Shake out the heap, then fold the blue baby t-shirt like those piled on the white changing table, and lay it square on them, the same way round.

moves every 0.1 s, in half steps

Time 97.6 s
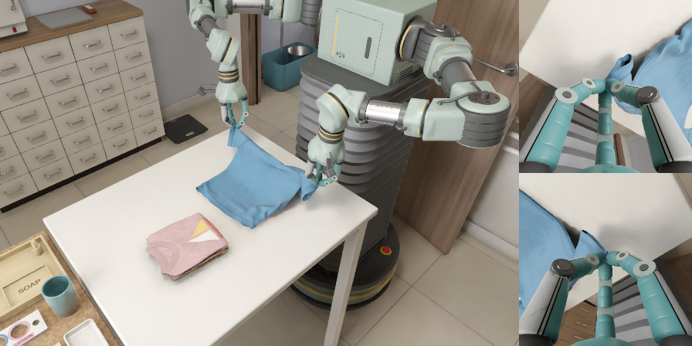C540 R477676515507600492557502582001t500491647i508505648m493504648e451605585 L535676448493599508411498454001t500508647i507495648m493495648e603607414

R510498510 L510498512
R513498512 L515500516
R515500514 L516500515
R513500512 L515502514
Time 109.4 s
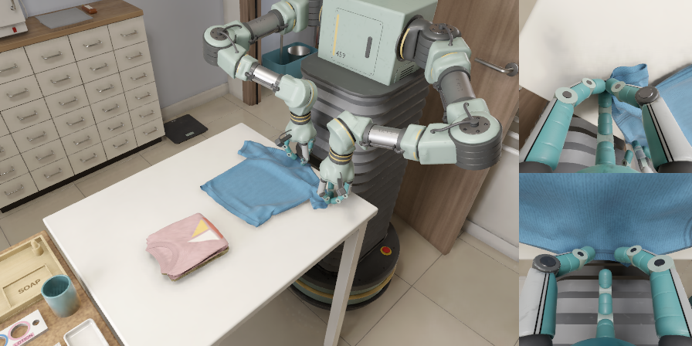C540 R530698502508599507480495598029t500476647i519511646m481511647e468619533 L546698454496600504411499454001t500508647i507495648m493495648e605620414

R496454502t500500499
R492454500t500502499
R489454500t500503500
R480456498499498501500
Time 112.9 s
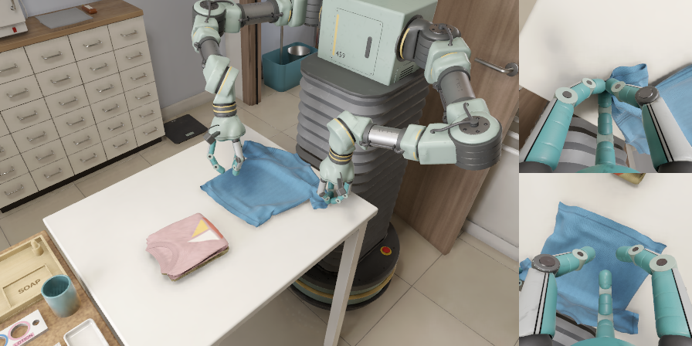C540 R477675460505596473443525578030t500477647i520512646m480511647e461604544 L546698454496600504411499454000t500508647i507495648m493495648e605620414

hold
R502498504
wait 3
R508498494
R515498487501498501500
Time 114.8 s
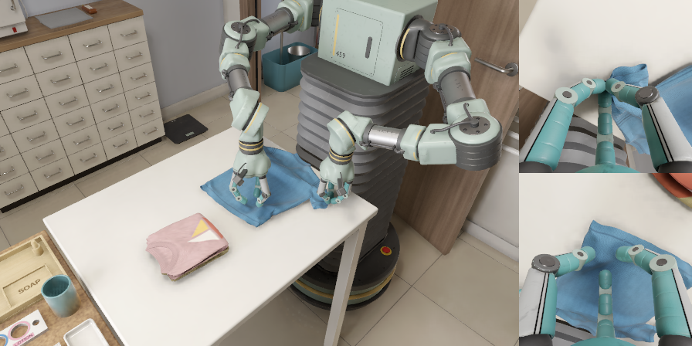C540 R492686442502599489436509576030t500477647i520512646m480511647e485611515 L546698454496600504411499454000t500508647i507495648m493495648e605620414

R525544477513496507500
R519544482511498505500
R511540491
R507536498503498503500
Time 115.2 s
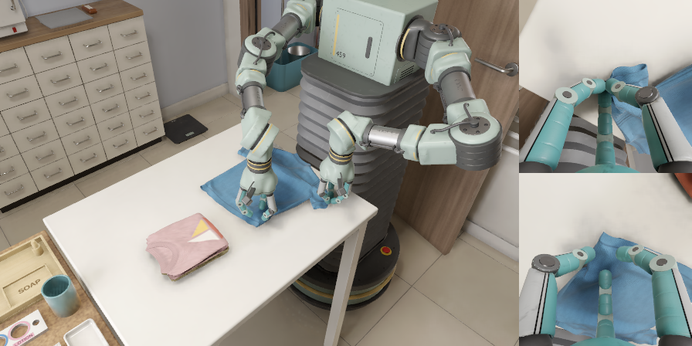C540 R495694437499600498434501575030t500477647i520512646m480511647e497617507 L546698454496600504411499454000t500508647i507495648m493495648e605620414

R503532503
R502528504
hold
R502506504
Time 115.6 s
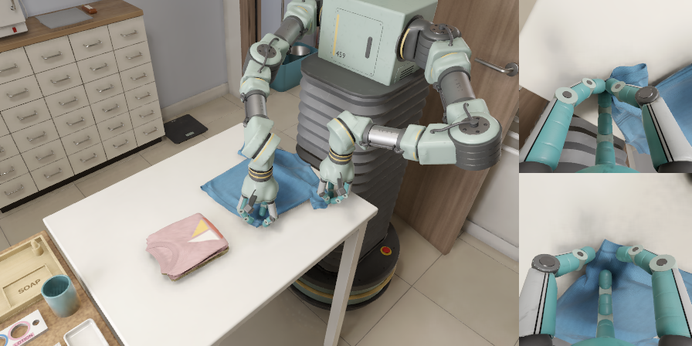C540 R496699437498600499434500575029t500477647i520512646m481511646e500621506 L546698454496600504411499454000t500508647i507495648m493495648e605620414

hold
R502502504 L500498503
Rm499501501
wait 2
Rt500506500i497498501m503498501
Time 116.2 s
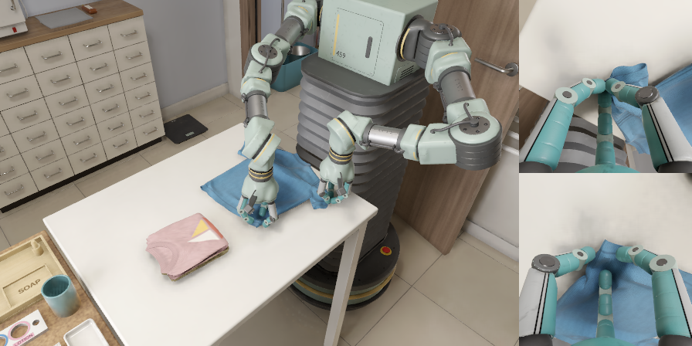C540 R496699437498600499434500575030t500477647i520512646m481511646e500621506 L546698454496600504411499454000t500508647i507495648m493495648e605620414

hold
Rt500506500i496497500m504498500
Rt500506500i495497500m504498500
Rt500506500i495497500m504498500
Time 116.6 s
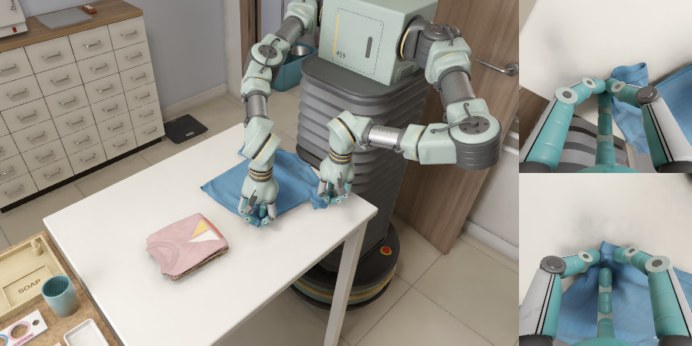C540 R496699437498600499434500575019t500484647i516509647m484509646e500621506 L546698454496600504411499454000t500508647i507495648m493495648e605620414

Rt500506500i495497500
Rt500506500i495497500m504498501
Rt500506500i495497500
Rt500506499i495497499m504498500
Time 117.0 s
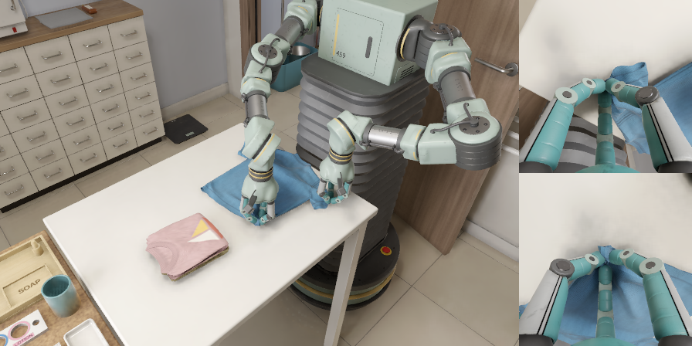C540 R496699437498600498434500575007t500491647i511506647m488507647e500621506 L546698454496600504411499454000t500508647i507495648m493495648e605620414

Rt500506499i494497499m505497499
Rt500507499i498499499m505497500
Rt500502499m505497500
Rt500504498i496497498m503499499
Rt500514492i484490491m514491491
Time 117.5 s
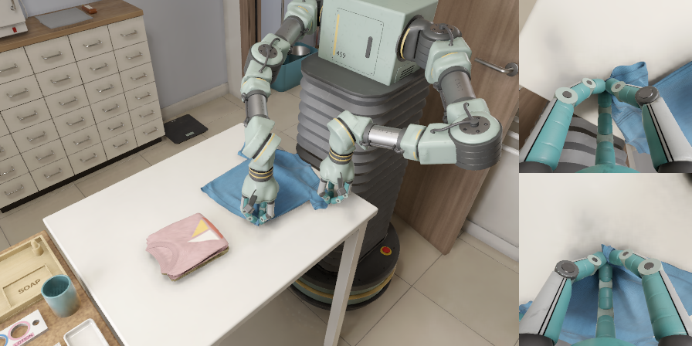C540 R496699437498600498434500575004t500493648i510507648m491506648e500621506 L547698454496600504411499454000t500508647i507495648m493495648e605620414

Rt500523486i473484481m525486481
Rt500528480i467480472m531482473
hold
Rt500527481i468480473
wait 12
R500498506499500499500 L500490503
R500494506496500496500 L499482504
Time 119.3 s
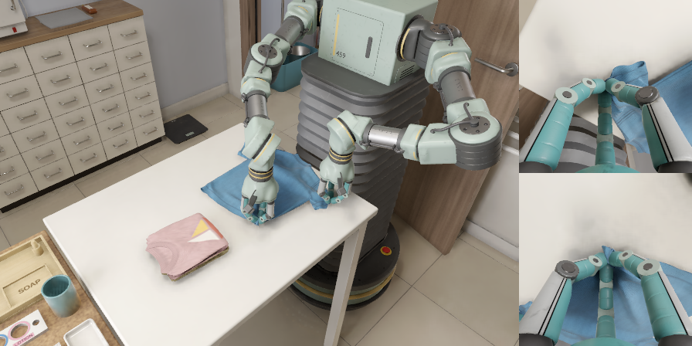C540 R496699437498600498434500575002t500495647i509507647m491506647e500621506 L546698454496600504411499454000t500508647i507495648m493495648e605620414

R499492507494500495500 L497474506
R499488507494500495500 L496472507501500501500
R499486507494500495500 L495472509
R497484506493500493500 L495470509
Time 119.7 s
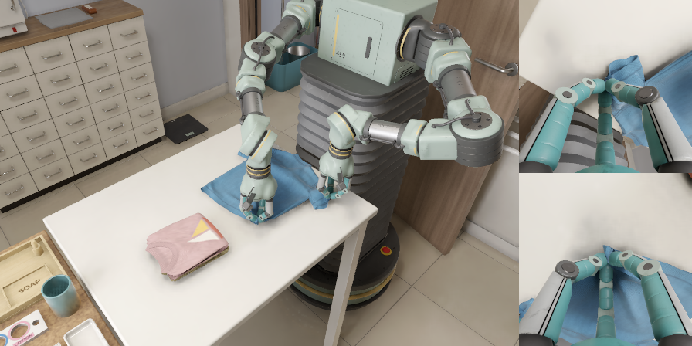C540 R496698437501600495434504575002t500495647i509507647m492506647e496620508 L546694455496600505411499454000t500508647i507495648m493495648e605618414

R497482506493502493500 L496470510
R496482507493500493500 L493468510
R495484509493500493500 L491468513
R495484509491500492500 L486466517
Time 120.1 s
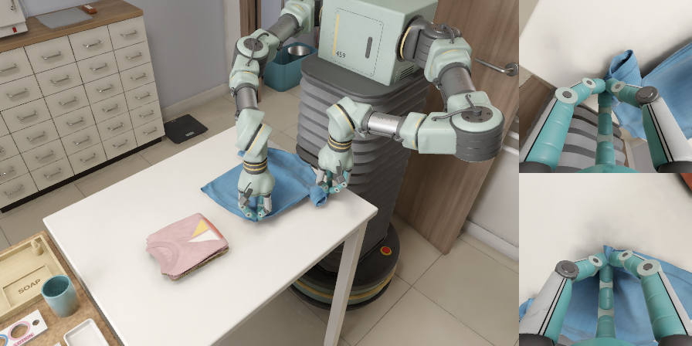C540 R495696437505599491434510574002t500495647i509507647m492506647e491619511 L545689456496600505411498454000t500508647i507495648m493495648e603615414

R493484510490500490500 L482464522
R492482509490500490500 L478464526
R490484510490500490500 L476464532
R489484512490500490500 L471466533
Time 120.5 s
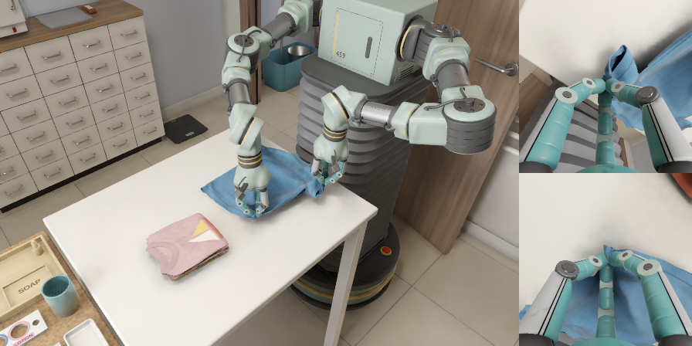C540 R494694438509599486435517574002t500495647i509507647m492506647e486618515 L542684459496600505411498454000t500508647i507495648m493495648e598610415

R489486515490500490500 L470470538
R486486515488500489500 L466474539
R486488515488500489500 L463476545
R486490515488500489500 L459478547
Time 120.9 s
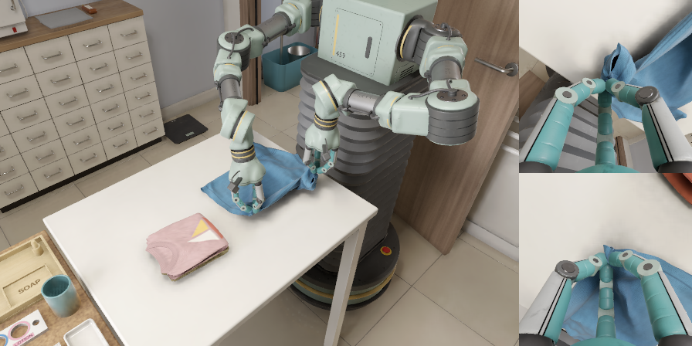C540 R492692439515597479436526572002t500495647i509507647m492506647e480618520 L536680467496600505411499454000t500508647i507495648m493495648e589607417

R486490515488500489500 L456482550
R486492517488500489500 L456486550
R486494517487500488500 L455492551
R488498519488500489500 L456498552
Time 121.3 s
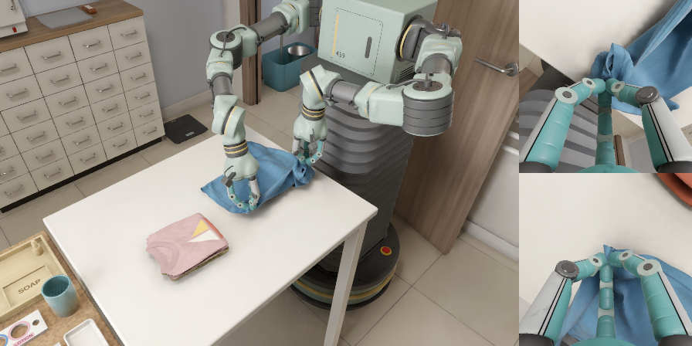C540 R490691441521594472438535570002t500495647i509507647m492506647e474620526 L528678475496600505411499454000t500508647i507495648m493495648e579604421

R486500517488500489500 L458504551
R486500517488500489500 L459508549
R488502516488500489500 L459512547
R489502517488502489500 L460514545
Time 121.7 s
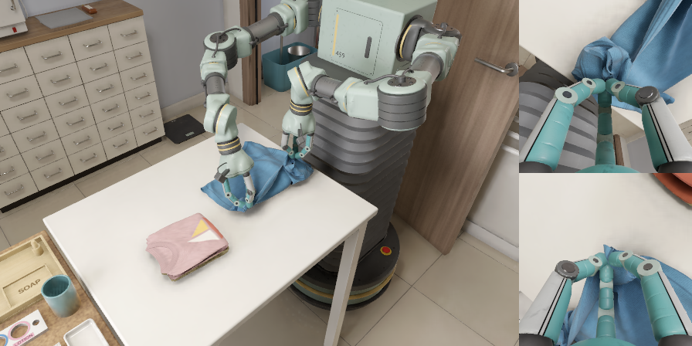C540 R487691444527590466440543568002t500495647i508507647m492506647e470623532 L521680482496600505411499454000t500508647i507495648m493495648e568605426

R491504516488500489500 L465518541501500501500
R492506514487500488500 L469522539
R493508513487500488500 L473526535
R495508511485500489500 L476528532
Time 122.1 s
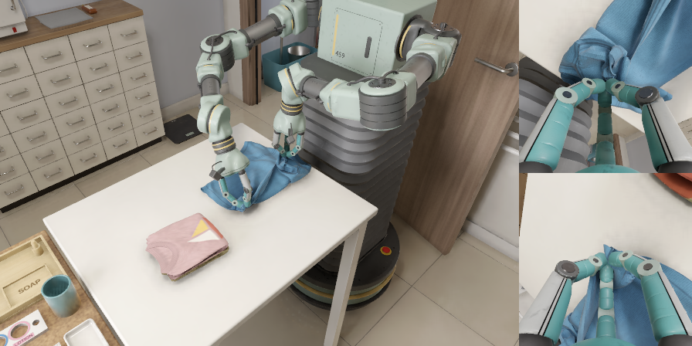C540 R486693446533586460444552564002t500495647i508507647m492506647e467627538 L516684489496600506411499454000t500508647i507495648m493495648e561608431

R493508510488500492500 L478530526
R495508509493500493500 L481530523
R496508507496500496500 L486528517499500501500
R499508504 L492526514
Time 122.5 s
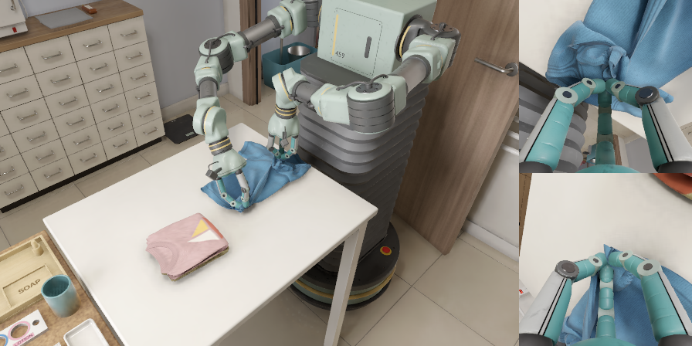C540 R485694447536582456446557562002t500495647i508507647m492506647e465631542 L513689492496600505411499454000t500508647i507495648m493495648e556612434

R502508504499500499500 L493524510
R502508504 L495524509
R502506504 L496524507
R500506503 L499524507
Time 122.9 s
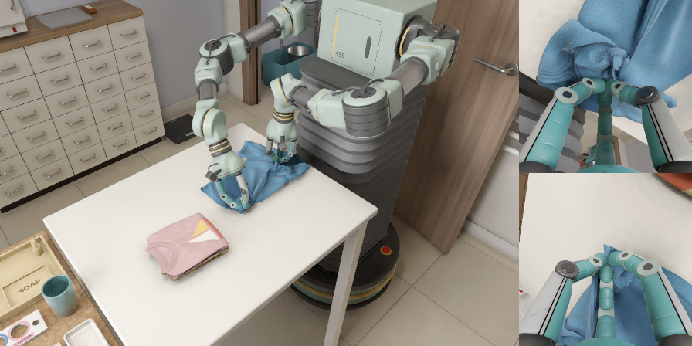C540 R485696447536582456446557562002t500495647i508507647m492506647e465633542 L512693493495600505411498454000t500508647i507495648m493495648e555616436

R500506503 L497522506
R501506501 L500520506
L500514503
hold
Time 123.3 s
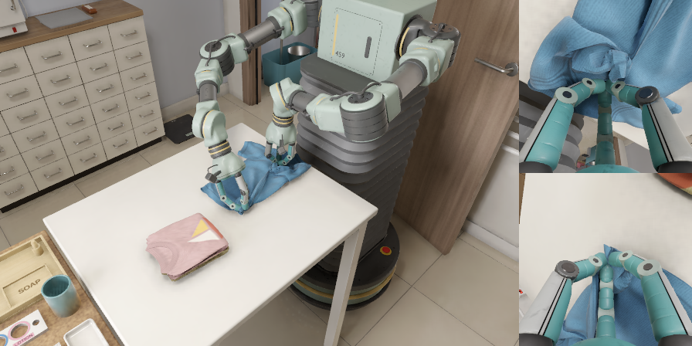C540 R485697447536582456446557562002t500495647i508507647m492506647e466633542 L511697494495600505411498454000t500508647i507495648m493495648e554619437

R503498503
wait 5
L503498500
hold
hold
R504494498 L507492496
R506490497501500501500 L510486493
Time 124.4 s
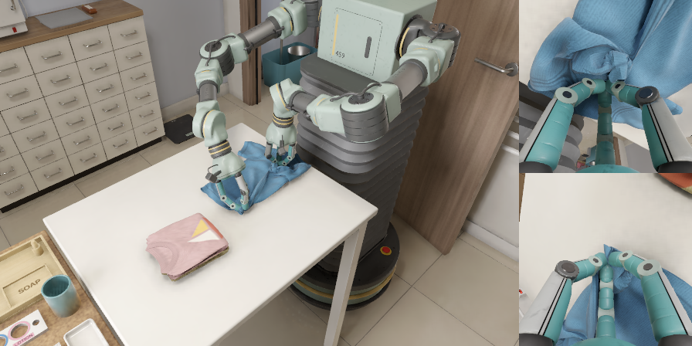C540 R485697447536582456446557562002t500495647i508507647m492506647e466633542 L512697494495600505411498454000t500508647i507495648m493495648e554619437

R510486495503500503500 L514480488
R510482495503500506500 L516478485
R511482494504500507500 L519476482
R511480494507500507500 L522472479
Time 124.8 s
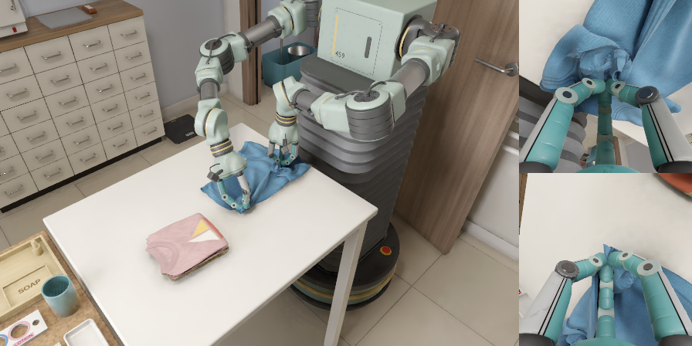C540 R486695446534584457445555563002t500495647i508507647m492506647e466631541 L514694491495600505411498454000t500508647i507495648m493495648e557617434

R514478491509500508500 L526468475
R515478490510500510500 L529464472
R517480488512500511500 L533462468
R515482487513500512500 L534460466
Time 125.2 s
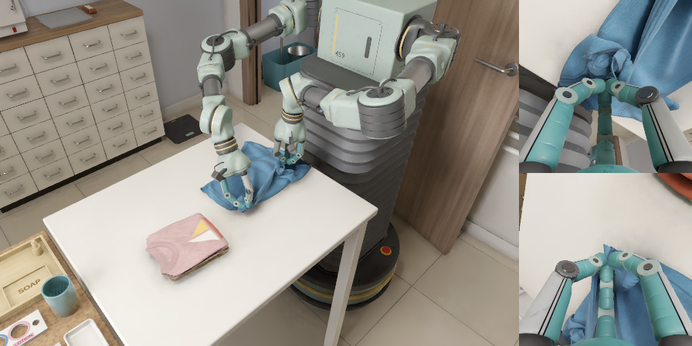C540 R487692444530587462442548566002t500495647i508507647m492506647e468626536 L518689487495600505411498454000t500508647i507495648m493495648e562612430

R516484485516500515500 L537456463501500501500
R516484485518500516500 L540454463
R518486487519500518500 L540458460503500503500
R518488487519500518500 L540464460504500501500
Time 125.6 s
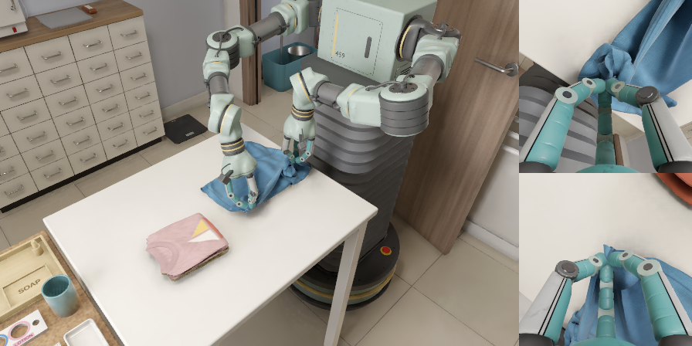C540 R489690442523593471438537570002t500495647i508507647m492506647e473621528 L524682480494600506411498454000t500508647i507495648m493495648e571607424

R517492488516500515500 L538476462
R515494487513500515500 L536486465503500503500
R512496490510500512500 L533496468503500503500
R511498491509500511500 L530502471503500503500
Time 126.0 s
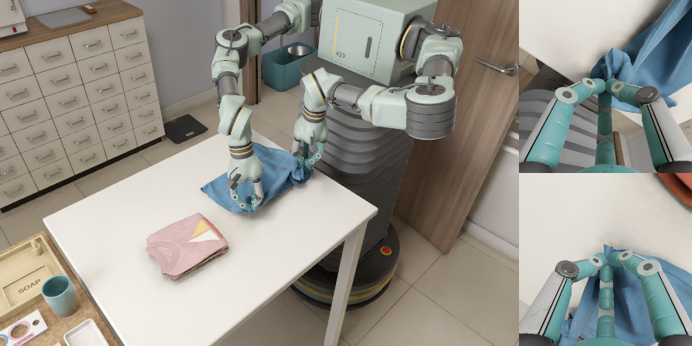C540 R491690440516596479436526572002t500495647i508507647m492506647e479617521 L529679474493599508411497454000t500508647i507496648m493495648e581606420

R510500495509500508500 L527504474
R510500495507500507500 L525506479501500501500
R508498497506500505500 L521506481501500501500
R507500498504500504500 L518506484
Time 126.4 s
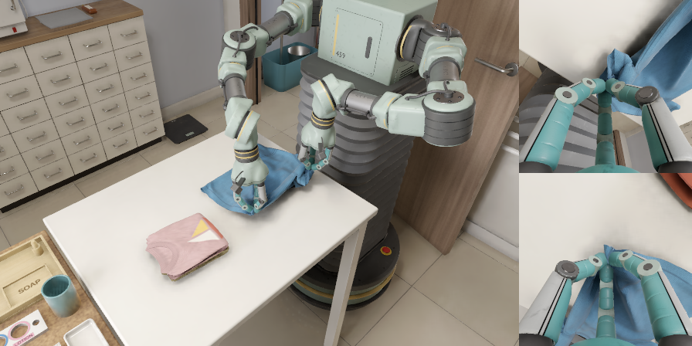C540 R493690438511598484435519574002t500495647i508507647m492506647e483616516 L534680469492599510411497454000t500508647i507496648m493495648e589608417

L512504490501500501500
R501498501501500501500
hold
hold
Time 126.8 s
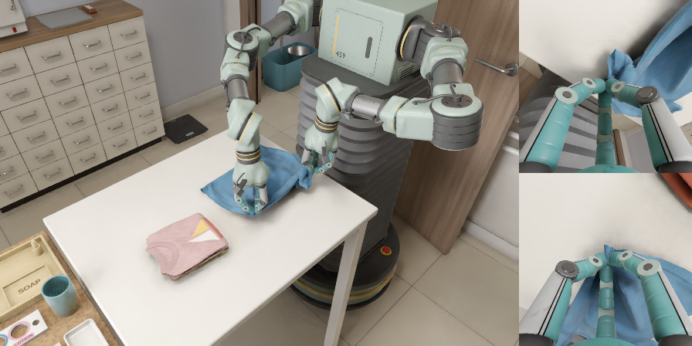C540 R493691437510598485435517574002t500495647i508507647m492506647e485616515 L535681467491599511411497454000t500508647i507496648m493495648e592609416

hold
R502496504
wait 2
R503496506 L499496504
hold
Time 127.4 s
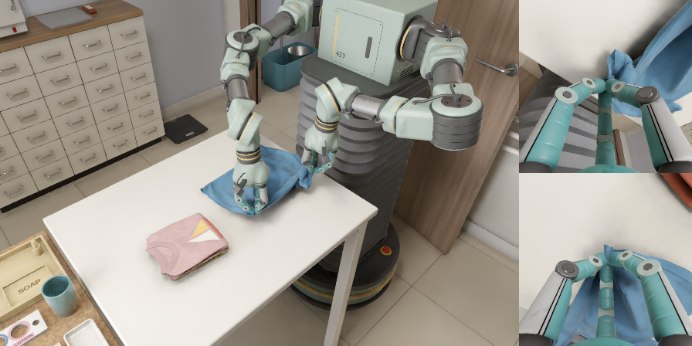C540 R494690437510598486435517574002t500495647i508507647m492506647e485616515 L535681467491599511411497454000t500508647i507496648m493495648e592609416

hold
hold
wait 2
R500496506497500497500 L499492504497500500500
R499494507494500495500 L496486507494500497500
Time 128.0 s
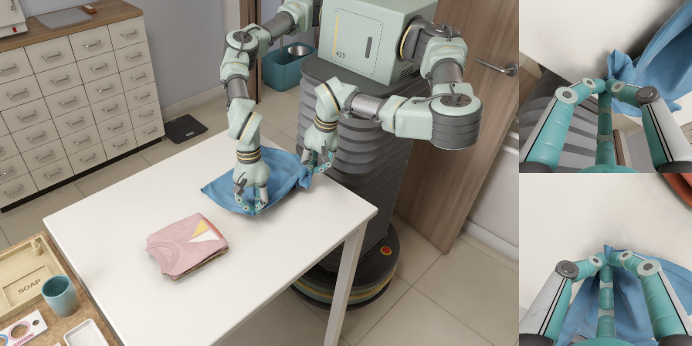C540 R494690438510598485435518574002t500495647i508507647m492506647e485616515 L535681467491599511411497454000t500508647i507496648m493495648e592609416

R497494509491500492500 L493478510493500493500
R499494510488500489500 L491472513490500490500
R498494511485500486500 L488468516487500488500
R496492513481502482500 L486468517485500486500
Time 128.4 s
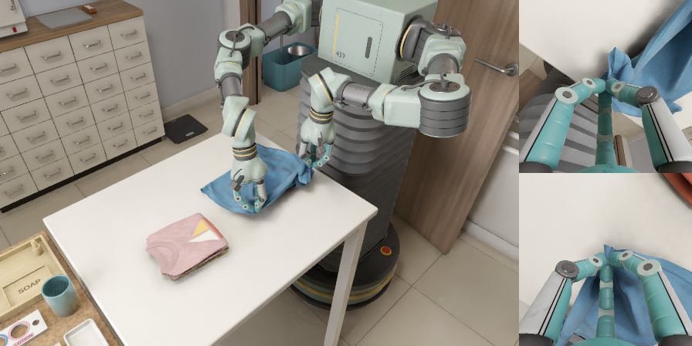C540 R493690438516596478436527572002t500495647i508507647m492506647e480617519 L533677469496600504411499454000t500508647i507496648m493495648e585603418

R495492511480502481500 L487470520484500485500
R493492513478500479500 L485472519482500484500
R493492510478500479500 L485474519482500484500
R495494511478500479500 L485478519482500484500
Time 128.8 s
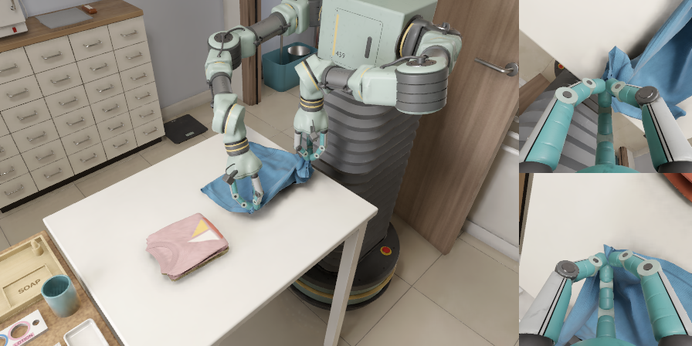C540 R492689439527590467440543568002t500495647i508507647m492506647e473621528 L531672471505600495411502454000t500508647i507496648m493495648e574595424

R496494510480500484500 L486482517484500485500
R496496510483500486500 L491486516485500486500
R497496509487500488500 L493490513488500489500
R497496506490500490500 L495494511491500492500
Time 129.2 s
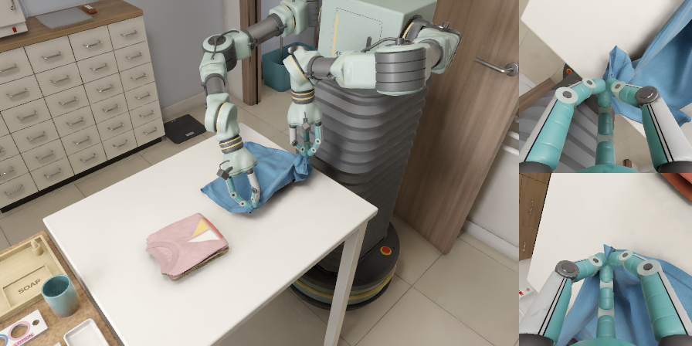C540 R492688440533585459444553564002t500495647i508507647m492506647e469626534 L530671473512598487411505454000t500508647i507496648m493495648e565589431

hold
hold
R503498503499500499500
R503498503
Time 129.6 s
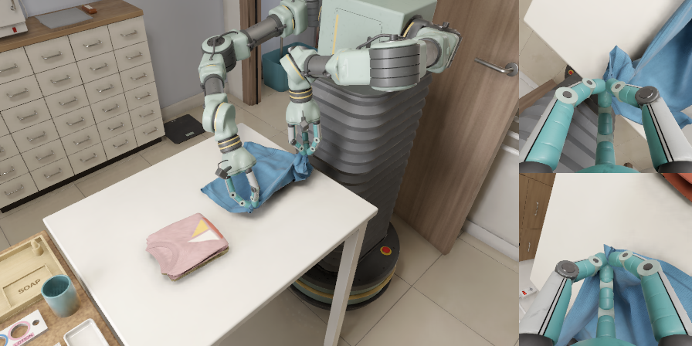C540 R492688441535583456445556562002t500495647i508507647m492506647e468627536 L529670474514598485412505454000t500508647i507496648m493495648e563588433

hold
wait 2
R501498501499500499500 L503500500496500499500
R501498501496500496500 L504502498493500496500
R500498503493500493500 L504504498493500493500
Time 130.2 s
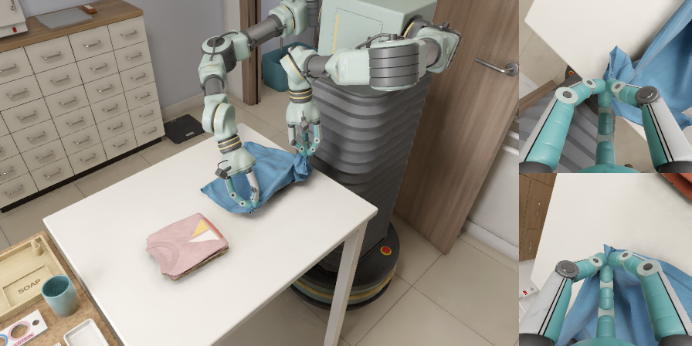C540 R492688440536582456446557562002t500495647i508507647m492506647e468628536 L529671474514598483412505454000t500508647i507496648m493495648e562587433

R499498504493500493500 L504506498491500492500
R500500506491500492500 L504508498491500492500
R502500504491500492500 L504508498490500490500
R502502504490500490500 L503508500490500490500
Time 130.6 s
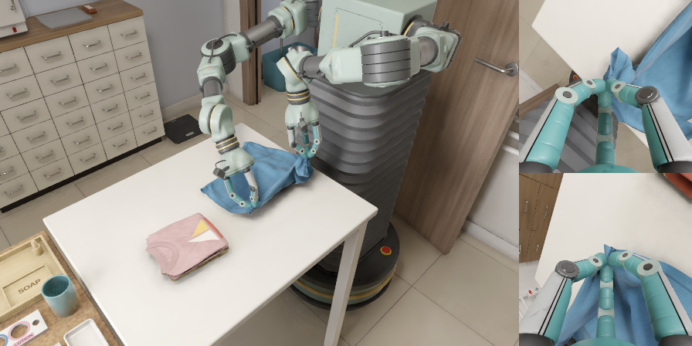C540 R491688441539579453448561559002t500495647i508507647m492506647e467631539 L530672473518596479412507453000t500508647i507496648m493495648e559587436

R500500503487500491500 L503510500488500489500
R502500504487500488500 L501512501488500489500
R502502504485500486500 L503514503488500489500
R500502506485500486500 L500516506485500489500
